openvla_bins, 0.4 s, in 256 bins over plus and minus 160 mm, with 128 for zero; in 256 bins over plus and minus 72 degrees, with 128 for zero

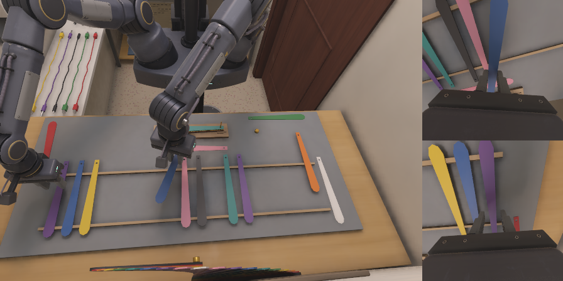R -456 129 679, -7 52 85, -99 3 -10, 35. L -106 55 701, -7 53 85, -96 -27 9, 19. Base. Camera 1552, 7 -52 -85

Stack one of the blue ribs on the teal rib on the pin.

128 128 128 128 128 128 82 147 87 154 125 152 169 31 128 128 128
